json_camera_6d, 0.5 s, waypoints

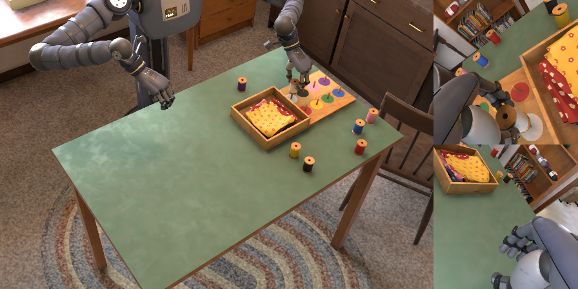R -186 -147 1629, 4 68 73, 94 23 -26, 29, tips 15 25 124, 21 69 125, 4 69 125, -13 70 121, -27 72 110. L 295 -231 1830, -4 65 76, -69 -57 45, 26, tips 15 -25 124, 24 -67 125, 6 -66 125, -10 -43 56, -22 -42 51. Base. Camera 1310, 4 -66 -75
{"right": {"position": [-0.186, -0.147, 1.629], "rotation": [0.342, -0.696, 0.632, 0.939, 0.225, -0.260], "gripper": 0.029, "thumb": [0.015, 0.025, 0.124], "index": [0.021, 0.069, 0.125], "middle": [0.004, 0.069, 0.125], "ring": [-0.013, 0.070, 0.121], "little": [-0.027, 0.072, 0.110]}, "left": {"position": [0.295, -0.231, 1.830], "rotation": [-0.721, 0.502, -0.478, -0.692, -0.566, 0.449], "gripper": 0.026, "thumb": [0.015, -0.025, 0.124], "index": [0.024, -0.067, 0.125], "middle": [0.006, -0.066, 0.125], "ring": [-0.010, -0.043, 0.056], "little": [-0.022, -0.042, 0.051]}, "base": [0.000, 0.000, 0.000]}

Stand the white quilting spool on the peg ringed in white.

{"right": {"position": [-0.186, -0.147, 1.629], "rotation": [0.342, -0.696, 0.632, 0.939, 0.225, -0.260], "gripper": 0.029, "thumb": [0.015, 0.024, 0.124], "index": [0.021, 0.069, 0.125], "middle": [0.004, 0.069, 0.125], "ring": [-0.013, 0.070, 0.121], "little": [-0.027, 0.072, 0.110]}, "left": {"position": [0.294, -0.225, 1.840], "rotation": [-0.721, 0.502, -0.478, -0.692, -0.566, 0.449], "gripper": 0.012, "thumb": [0.017, -0.037, 0.121], "index": [0.023, -0.060, 0.123], "middle": [0.006, -0.062, 0.123], "ring": [-0.010, -0.043, 0.056], "little": [-0.021, -0.042, 0.051]}, "base": [0.000, 0.000, 0.000]}
